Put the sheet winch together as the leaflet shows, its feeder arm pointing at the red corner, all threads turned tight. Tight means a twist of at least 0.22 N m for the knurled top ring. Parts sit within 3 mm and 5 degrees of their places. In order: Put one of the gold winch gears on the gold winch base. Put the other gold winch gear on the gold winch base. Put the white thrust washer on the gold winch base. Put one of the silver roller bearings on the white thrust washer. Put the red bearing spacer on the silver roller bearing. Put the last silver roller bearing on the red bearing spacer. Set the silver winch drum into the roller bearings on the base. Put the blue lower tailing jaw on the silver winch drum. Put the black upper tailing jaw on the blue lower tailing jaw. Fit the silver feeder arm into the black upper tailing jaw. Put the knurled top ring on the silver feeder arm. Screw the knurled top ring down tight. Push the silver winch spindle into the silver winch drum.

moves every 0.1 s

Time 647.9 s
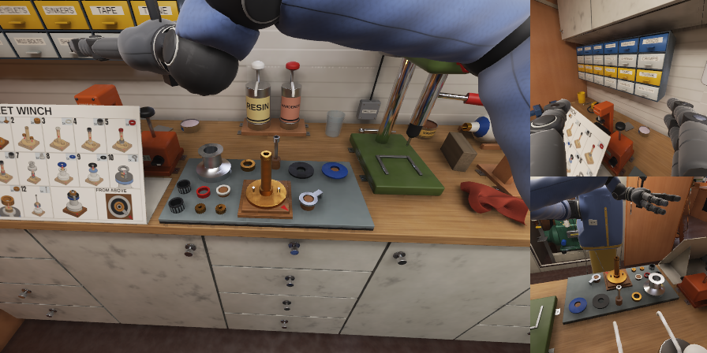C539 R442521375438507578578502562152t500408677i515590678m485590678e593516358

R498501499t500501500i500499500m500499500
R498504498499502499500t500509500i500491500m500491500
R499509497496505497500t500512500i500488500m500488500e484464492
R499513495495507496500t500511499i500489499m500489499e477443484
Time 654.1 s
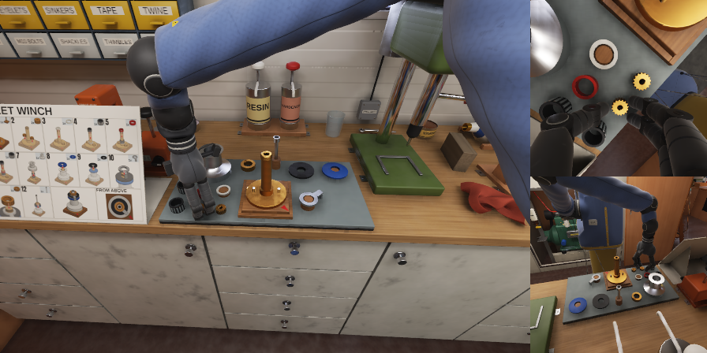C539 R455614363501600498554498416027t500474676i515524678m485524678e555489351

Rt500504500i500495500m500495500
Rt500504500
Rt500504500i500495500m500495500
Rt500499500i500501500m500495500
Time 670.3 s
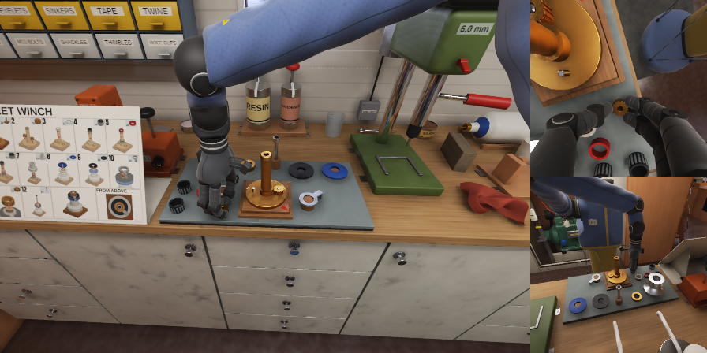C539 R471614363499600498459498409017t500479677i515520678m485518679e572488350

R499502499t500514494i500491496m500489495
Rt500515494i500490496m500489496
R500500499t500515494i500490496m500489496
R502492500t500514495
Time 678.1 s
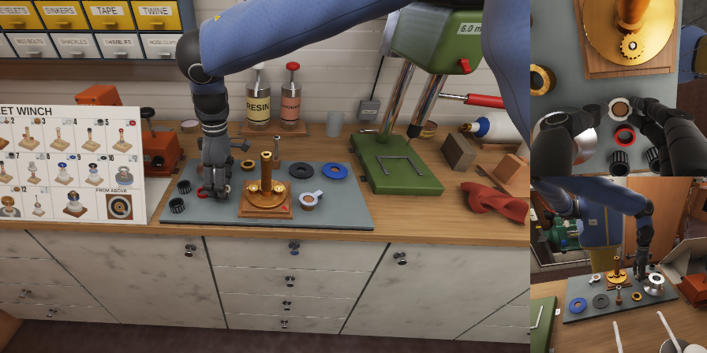C539 R469613380500600498482498402029t500473676i515526678m485525678e566486349

R507466497500498500500
R515459496500497500500e517474482
R521457495499497500500e521472479
R523457494499496500500e522474478
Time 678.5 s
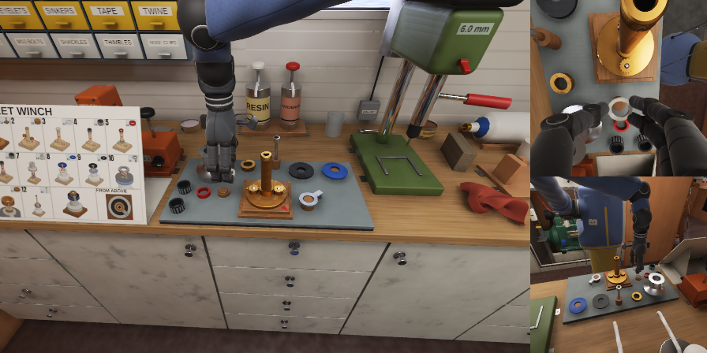C539 R475596379500600498486498401029t500474676i515526678m485525678e574475342

R525459494500496500500e524475477
R528461493500496499500
R530463492499497499500
R531468493499497499500
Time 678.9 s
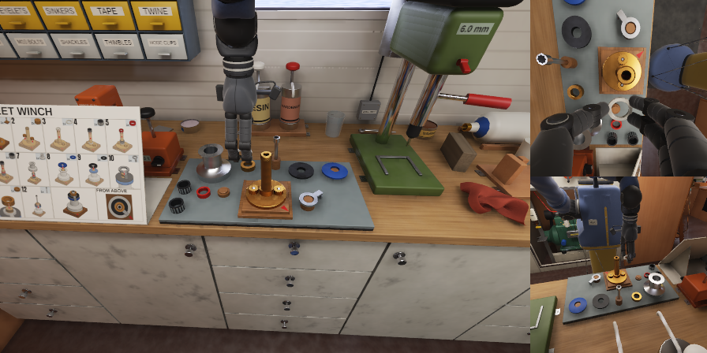C539 R488578377499600498491498400029t500474676i515526678m485525678e586465331

R529480494500497499500
R524492494500498499500
R515506496499498499500e512500496
R507516498e505505502
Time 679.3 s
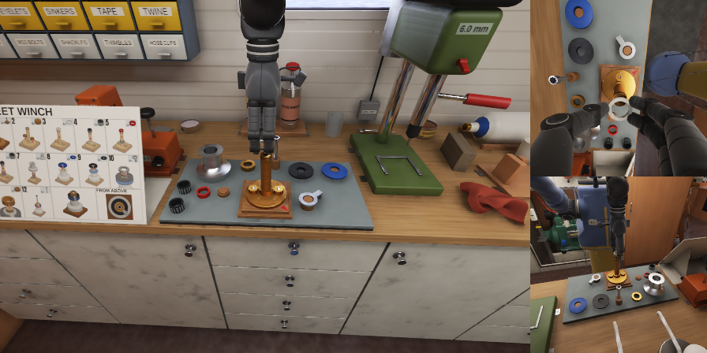C539 R498572375500600498495498400029t500474676i515526678m485525678e595462326

R502514499e502505504
R500506499
R499501498
hold
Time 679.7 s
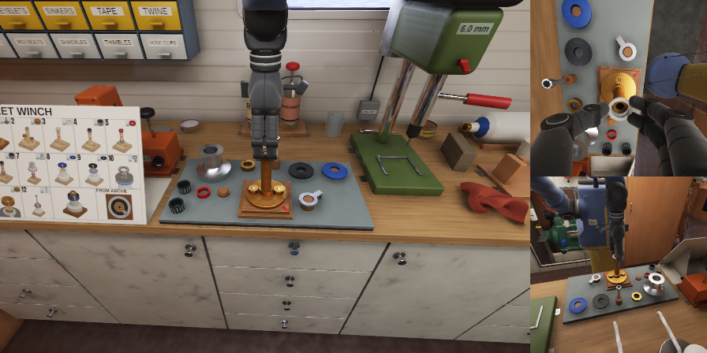C539 R500577374500600498496498400029t500474676i515526678m485525678e595463327

hold
hold
R499501500
R500502500
R500504500
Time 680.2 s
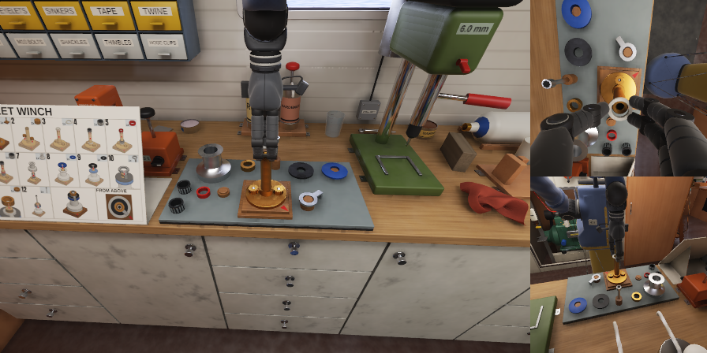C539 R500577375500600498496498400029t500474676i515526678m485525678e595463327

R499505499
R498505499
R498505499
R499504499
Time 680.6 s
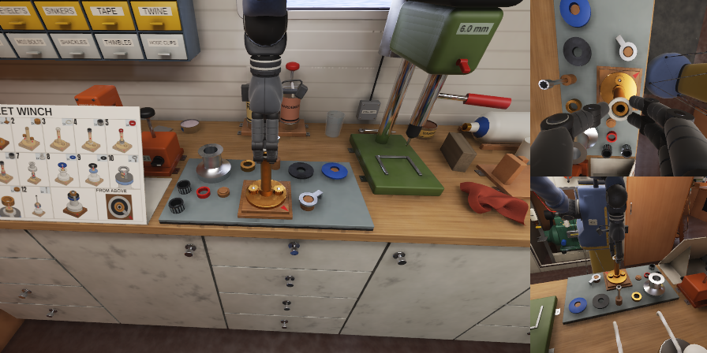C539 R500579375500600498496498400029t500474676i515526678m485525678e595465328

hold
hold
hold
R499512499
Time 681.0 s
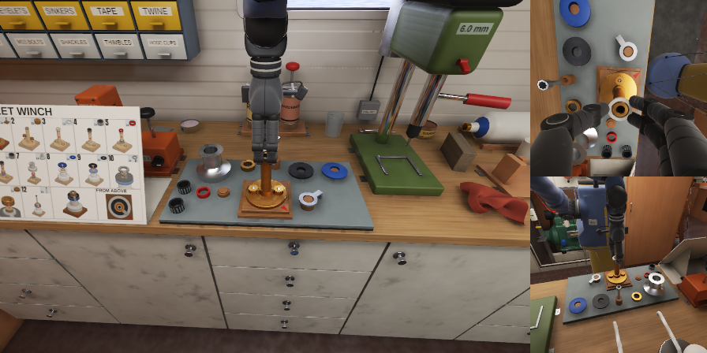C539 R500580375500600498496498400029t500474676i515526678m485525678e595465328

R499524499
R499532500500499500500
R499534500e500516513
R499535499e500517513
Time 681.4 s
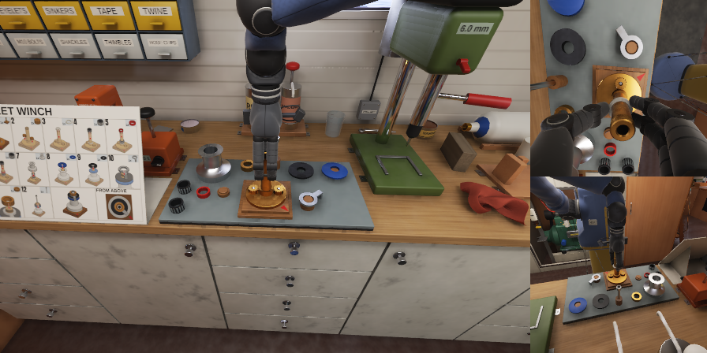C539 R500594375500600497497497400029t500474676i515526678m485526678e595471333

R499534499e500518514
R499530499e500517513
R499523499e500513509
R499513499e501507505
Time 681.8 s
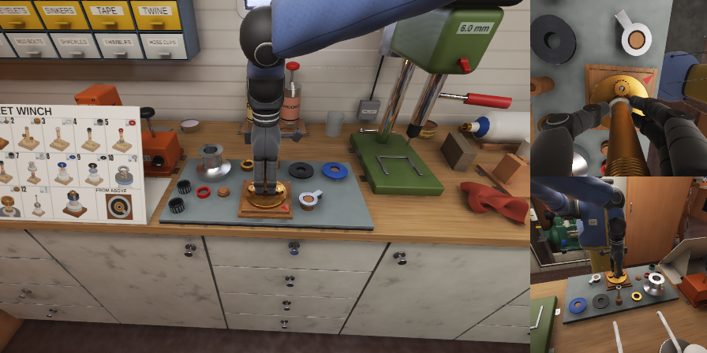C539 R500605374500600497496497400029t500474676i515526678m485526678e595478339

hold
hold
hold
R499500500t500506498i500494498m500494498
R499499500t500499500i500499500m500499500
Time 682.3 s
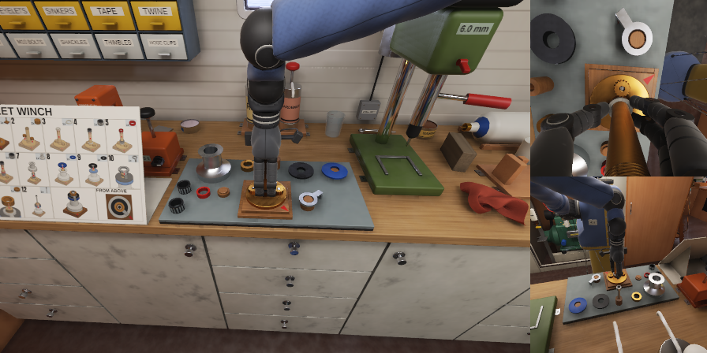C539 R500606375500600498497498400030t500474676i515526678m485526678e595479339

Rt500498500i500501500m500501500
Rt500497500i500503500m500502500
R499500499t500497500i500504500m500503500
Rt500494500i500506500m500507500
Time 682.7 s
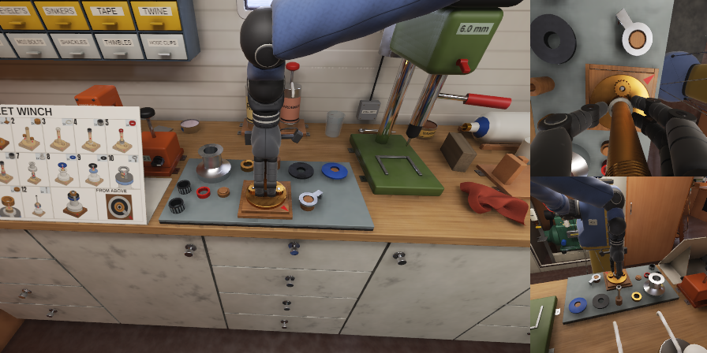C539 R500605375500600498496498400036t500471676i515530678m485529678e595478339

R499499499
R499489499t500496500m500504500
R498475499500501500500
R498462499500503500500e502480484
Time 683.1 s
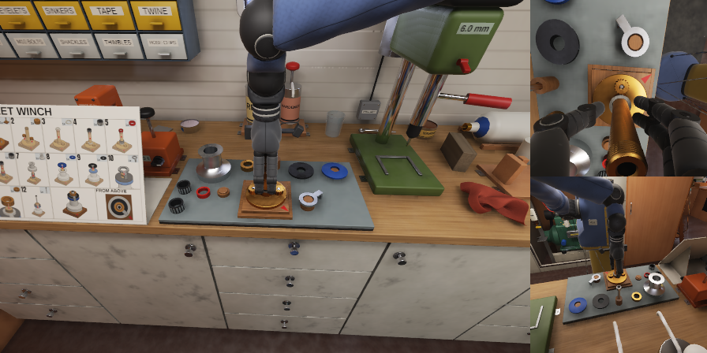C539 R500600375500600498496498400046t500465676i515534678m485534679e595476337

R499454499500505500500e502476480
R499452499500506500500e501476480
R497456498500506500500
R487469497500505499500
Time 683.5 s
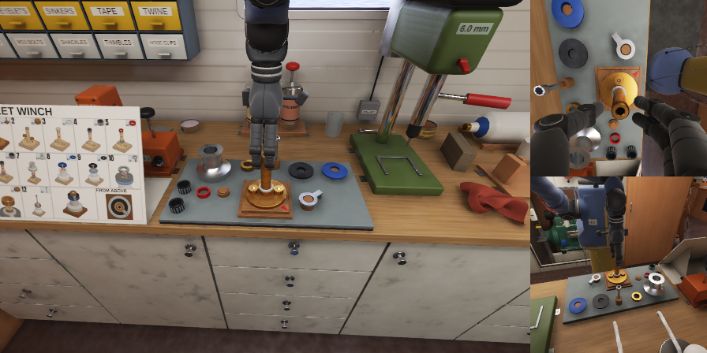C539 R500579375499600498488498401047t500465676i515534678m485534679e596465328

R475484496499505499500
R461498495499505499500
R452509493500506500500e463505515
R449516491500506500500e461508517
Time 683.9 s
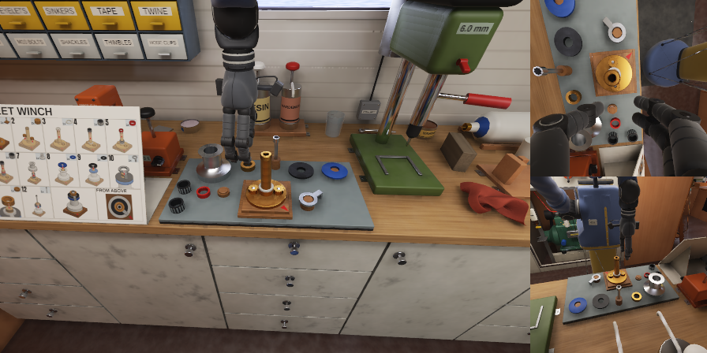C539 R484576372500600498479498402047t500465676i515534678m485534679e583464331

R450519491500507500500e461512518
R450521491501507501500
R451523492501506501500
R452526492500506501500
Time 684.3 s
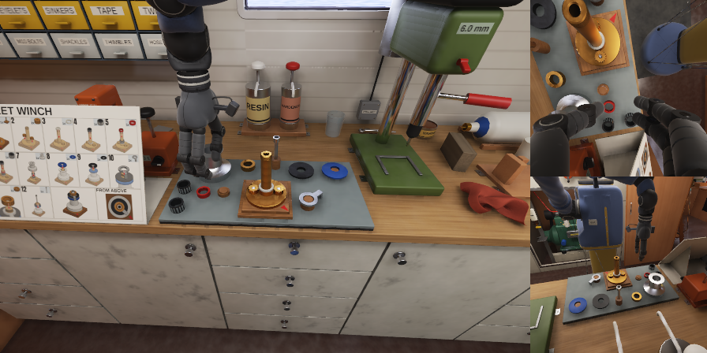C539 R463585369500600498469498405047t500465676i515534678m485534679e565470339

R453528492500507501500e460519515
R457531492500507500500
R461532493501506500500
R471530495501505501500
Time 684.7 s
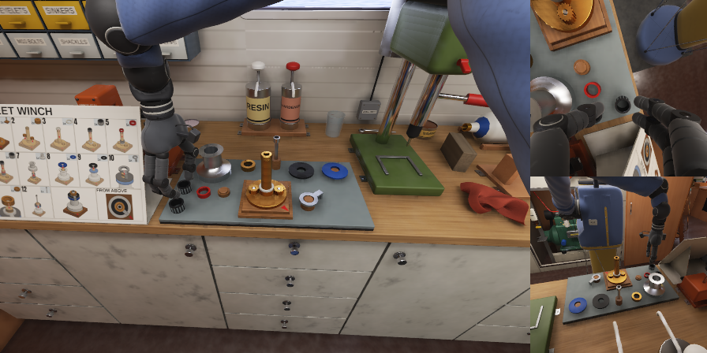C539 R444598366500600498460498408047t500465676i515534678m485534679e547480345

R482526497501504501500
R493516498
hold
hold
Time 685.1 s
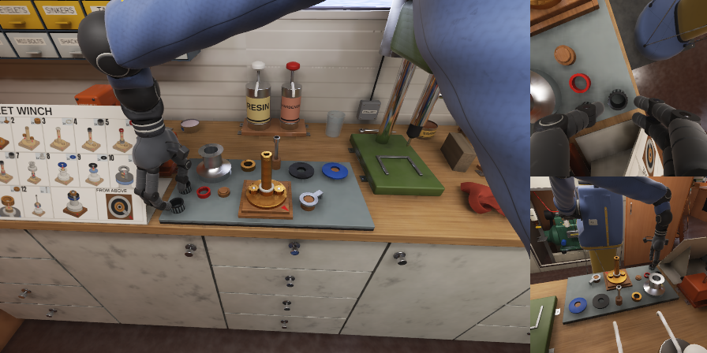C539 R439605365500600498457498410047t500465676i515534678m485534679e542485348

hold
hold
hold
R501501499
hold
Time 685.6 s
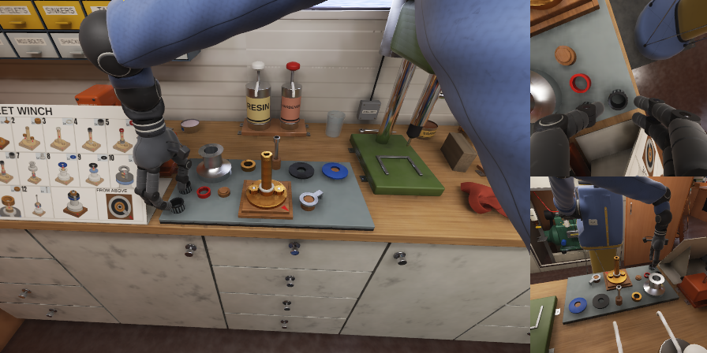C539 R439605365499600498457498410047t500465676i515534678m485534679e543485348

hold
hold
R501510499
R502520500t500504500i500495499m500495499
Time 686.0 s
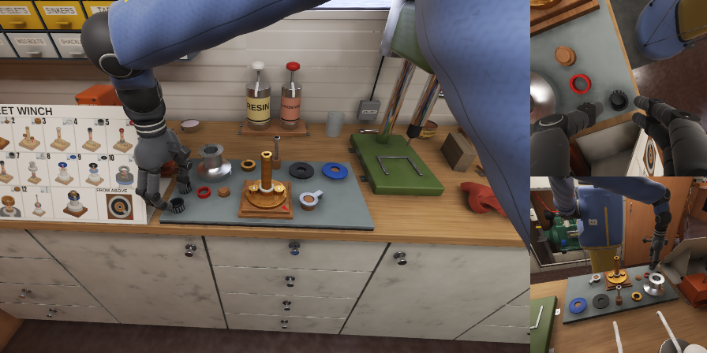C539 R440607365499600498457498410047t500465676i515534678m485534679e543486349

R502522500m500494499
R501519500t500505500i500495500m500494500
R500511499t500504500i500496500m500495500
Rt500504500i500496500m500495500
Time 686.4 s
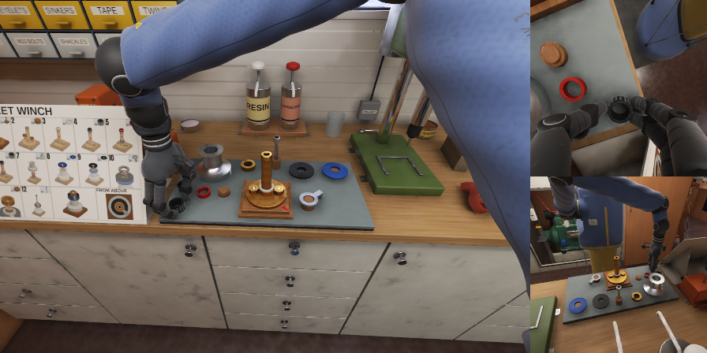C539 R440614365500600498457498410037t500470676i515529678m485529678e542490351

Rt500504500i500496500m500495500
Rt500499500i500496500m500500499
Rt500502500i500499500m500498500
Rt500508498i500496499m500494498
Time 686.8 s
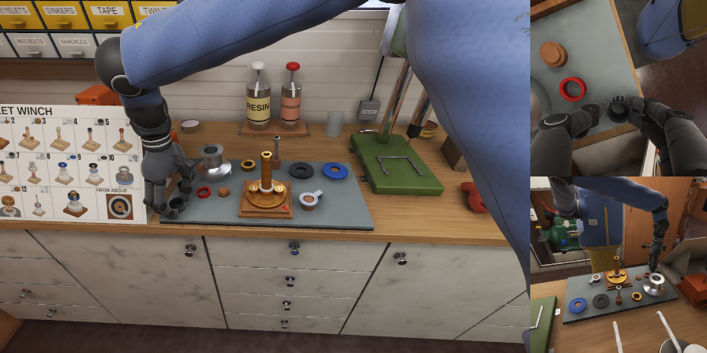C539 R440614365499600498457498410033t500471677i515527678m485526678e542490351

Rt500514496i500492497m500489497
Rt500515495i500490497m500488497
R500499499i500489497m500487496
R504490500500499500500t500514495e505491496
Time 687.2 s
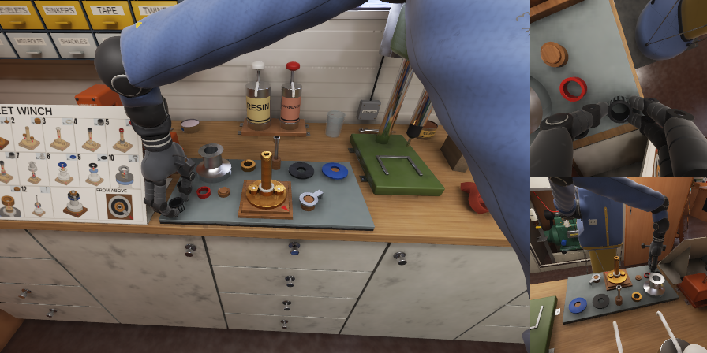C539 R440614365499600498457498410030t500473676i515526678m485525678e543490351

R509478500500497500500e511483492
R519468501500495500500e521477489
R528465503500493500500e530475487
R535465505499492500500e535475485
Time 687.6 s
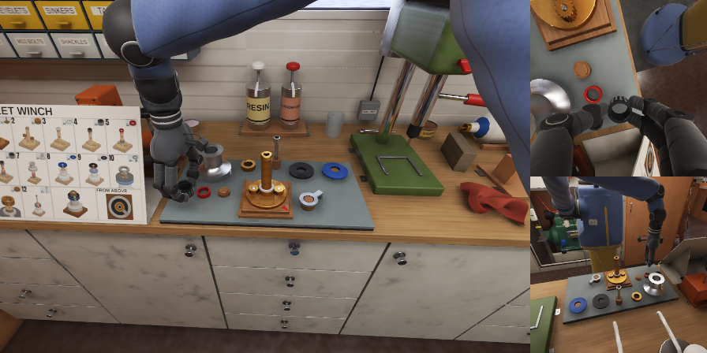C539 R450600367499600499465498406030t500473676i515526678m485525678e552481346

R538467505499492500500e536476484
R540468504500492500500
R540469505500492499500
R541471505499492499500
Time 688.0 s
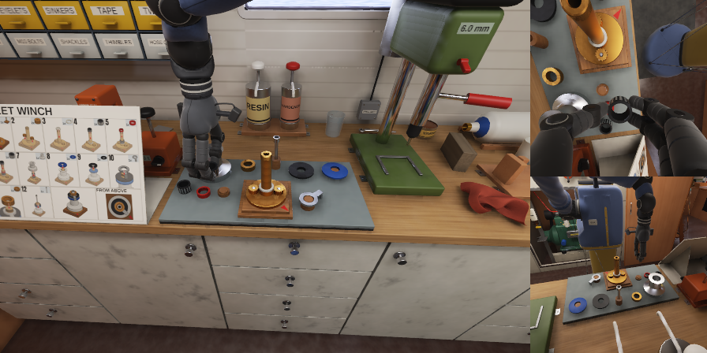C539 R466587369499600499475498403030t500473676i515526678m485525678e568471339

R542473506499492499500
R544474506500493499500e534482479
R544476505500493499500e532482478
R543480505500492499500e531486479
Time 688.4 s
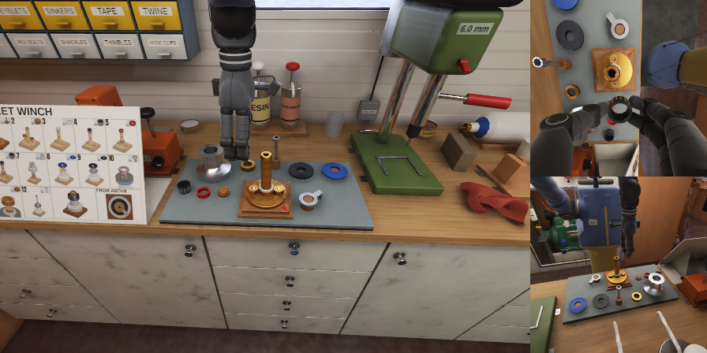C539 R488574372499600498488498401030t500473676i515526678m485525678e585463330

R540487505500493499500e528491482
R530497504500495499500e520497490
R518506503500496499500e511501497
R507507502
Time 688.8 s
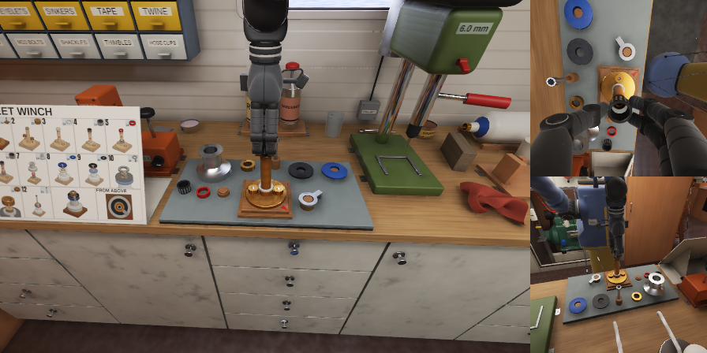C539 R500573374500600498496498400030t500473676i515526678m485525678e595461325

R501504500
hold
hold
hold
hold
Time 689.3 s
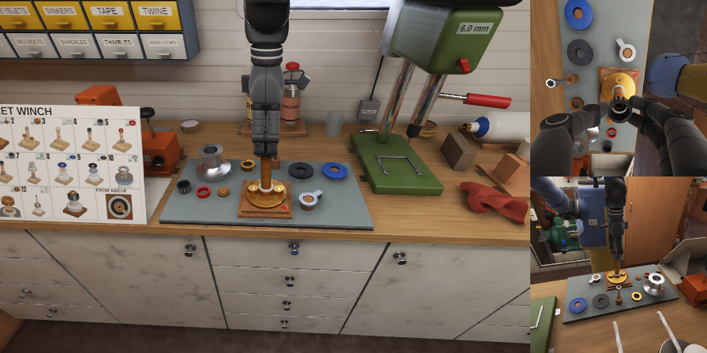C539 R500574374500600498496498400030t500473676i515526678m485525678e596462325

hold
R498501499
hold
R498500499
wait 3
R499502499
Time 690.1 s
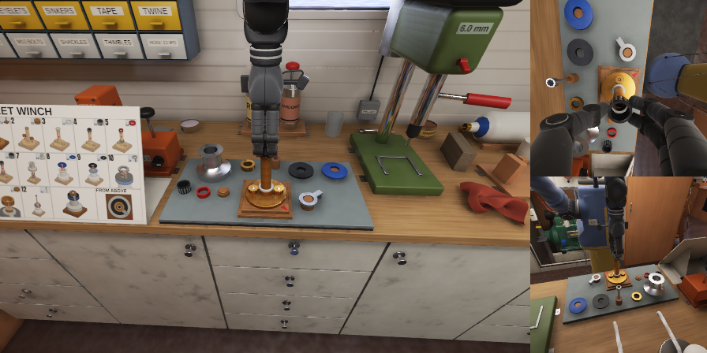C539 R500574374500600498496498400030t500473676i515526678m485525678e595462325

R499503499
R499504499
R499505499
R499506499
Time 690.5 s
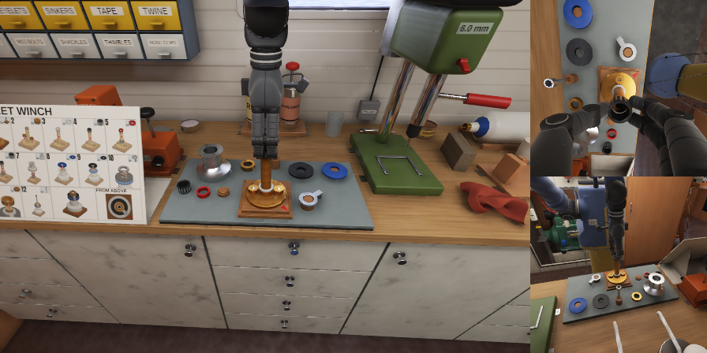C539 R500576374500600498496498400030t500473676i515526678m485525678e595462326

R499506499
hold
hold
hold
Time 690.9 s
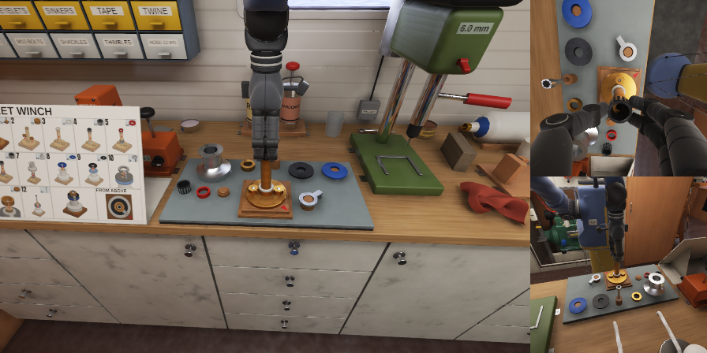C539 R500577374500600498496498400030t500473676i515526678m485525678e596463326

R498512499
R498523499
R499530499
R499532499e500515513
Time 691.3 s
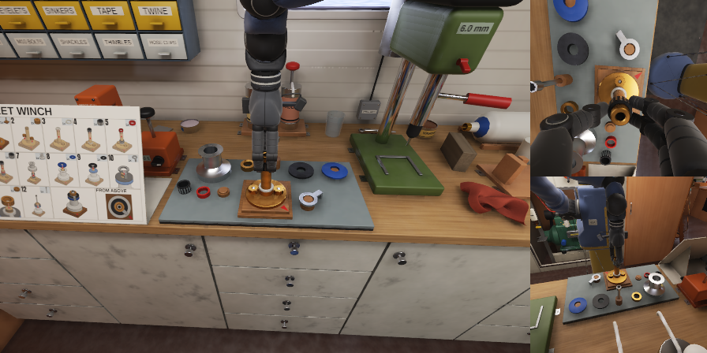C539 R500587374500600498496498400030t500473676i515526678m485525678e596468330

R499533499e499515513
R499532499e499516513
R499528499
R499521499
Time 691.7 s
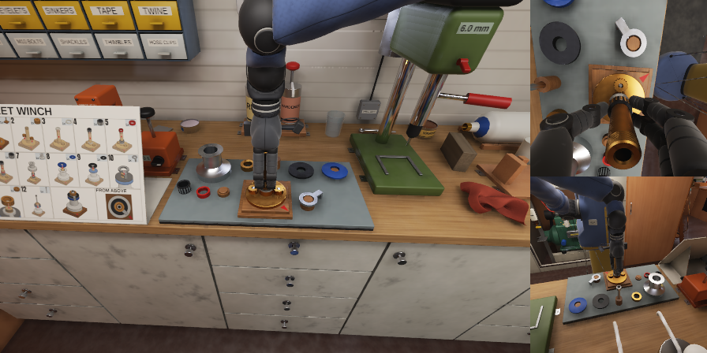C539 R500600374500600498496498400030t500473676i515526678m485525678e595474336

R499511499
hold
hold
Rt500507498i500494498m500494498
R499499499t500501500i500499500m500499500
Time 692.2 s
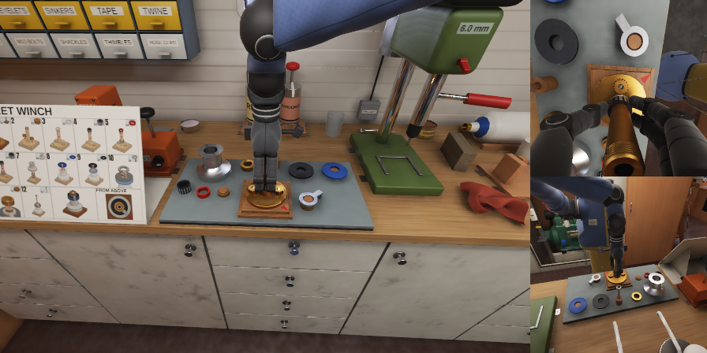C539 R500602374500600498496498400030t500473676i515526678m485525678e595476337

Rt500499500i500502500m500501500
Rt500498500i500503500m500503500
Rt500497500i500504500m500504500
Rt500495500i500505500m500506500
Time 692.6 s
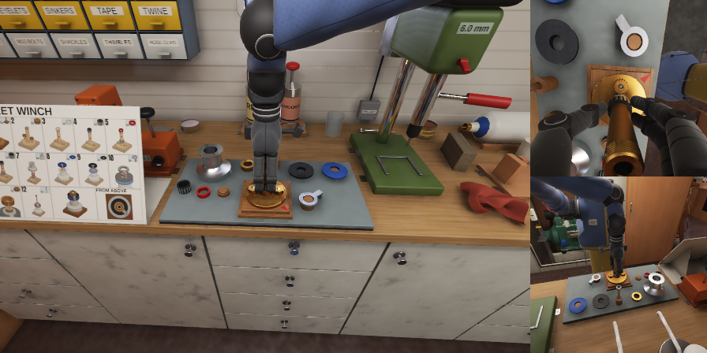C539 R500601374500600498496498400036t500470677i515529678m485528678e595476337

R498499500
R498489499m500503500
R499476499500499500500
R499462499500496500500e500478483
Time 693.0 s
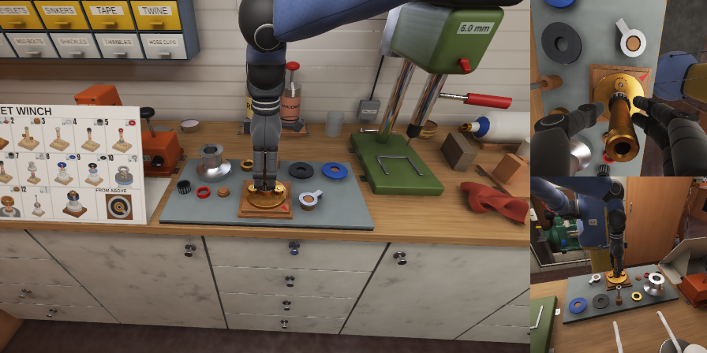C539 R500596374500600498497498400044t500466677i515532678m485533678e596473335

R499454499500493500500e497472478
R497455499500492499500
R494463500500493499500
R482477502499493500500
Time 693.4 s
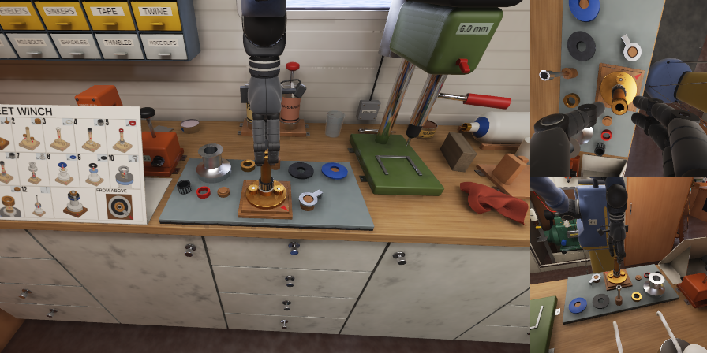C539 R499579374500600499507498400044t500466677i515533678m485533678e594462326

R470492503499493500500
R459507505500492499500e461500512
R452517505500491499500e455505516
R451523504500491500500e456511518
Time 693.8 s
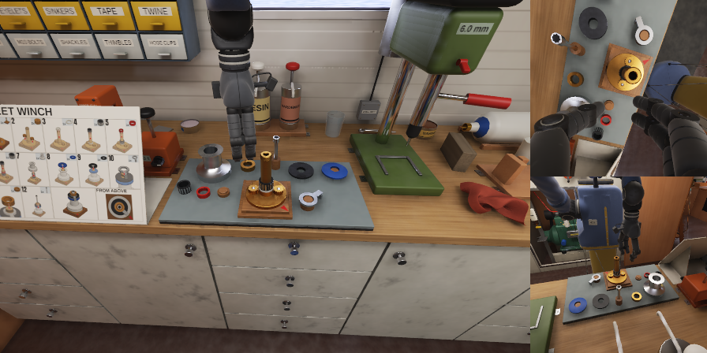C539 R482578377501600497520497402044t500466677i515533678m485533678e578462330

R454527504501491501500e459514518
R458531504501491501500
R460535504501490501500
R465539504501490500500
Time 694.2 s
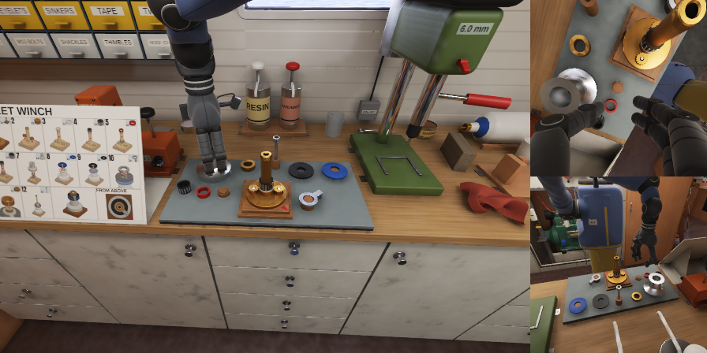C539 R466589378501600497532497405044t500466677i515533678m485533678e559469338

R470541503501491500500
R480537501501493501500
R490529500501495501500e491515510
R497517499501497501500e497507505
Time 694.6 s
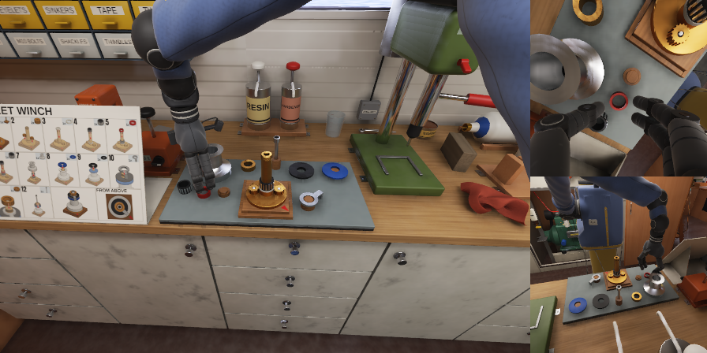C539 R455605380502600498544497410044t500466677i515533678m485533678e549478344

hold
hold
hold
hold
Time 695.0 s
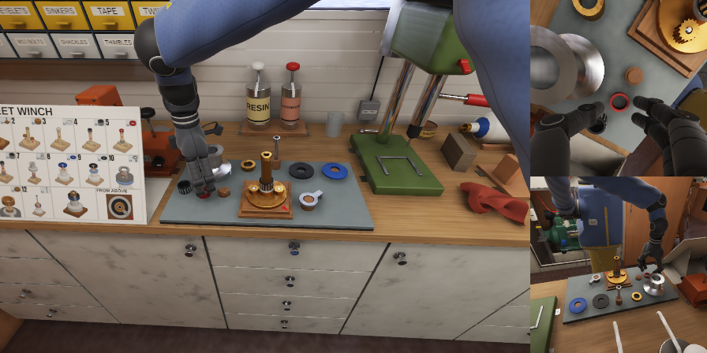C539 R454608380501600498545498411044t500466677i515533678m485533678e549478344

hold
hold
R501500500
hold
R500501499
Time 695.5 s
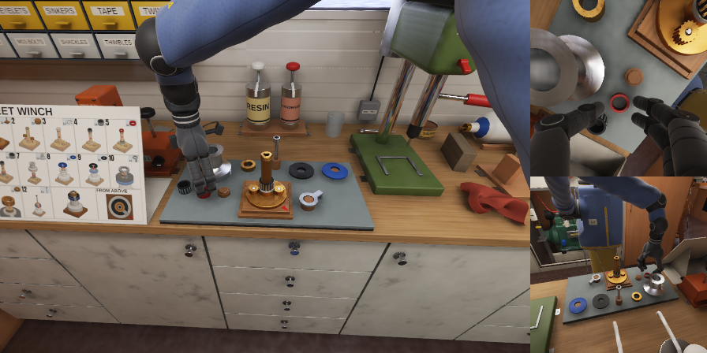C539 R455608380501600498545498411044t500466677i515533678m485533678e549478344

hold
hold
R499507499
R499515499t500504500i500496500m500496500
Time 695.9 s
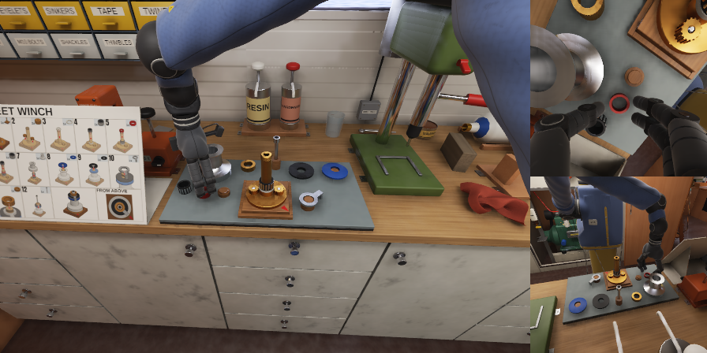C539 R454610380501600498545498411044t500466677i515533678m485533678e549479345

R499517499t500505500i500495500m500495500
R500514499t500505500m500495500
R500508499t500505500i500495500m500495500
Rt500505500i500495500m500495500
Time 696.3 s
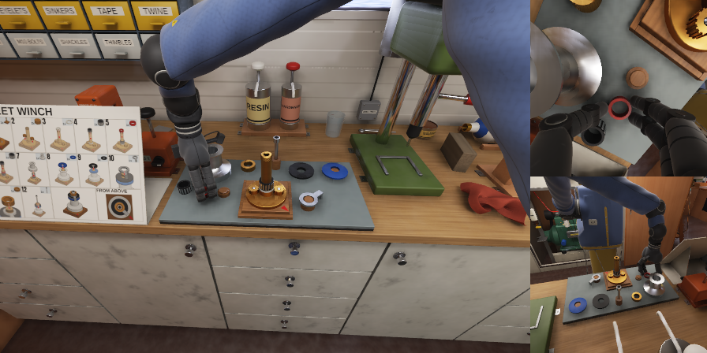C539 R454615380501600499545498411033t500472677i515527678m485527678e548482347

Rt500501500i500495500m500495500
Rt500503499i500499499m500498499
Rt500509497i500495498m500494498
Rt500514495i500491497m500491497
Rt500515495i500490497m500490497
Ri500489497m500489497
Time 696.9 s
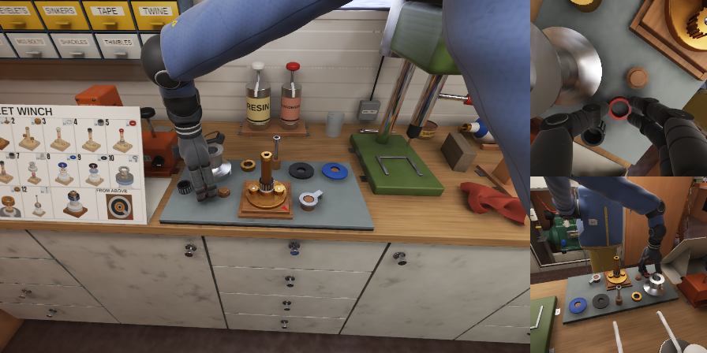C539 R454615380501600499545498411029t500474676i515525678m485526678e549482347

R500499499
R501488499500502500500
R504475498500505500500
R513464497500508500500e517480487
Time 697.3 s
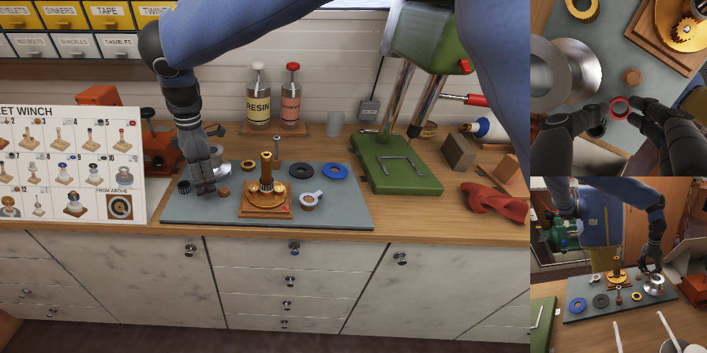C539 R456607379501600499541498409029t500474676i515525678m485525678e551479345

R522458496499510500500e525477484
R529457495499511500500e532477484
R533460495500511500500
R537463495500511499500
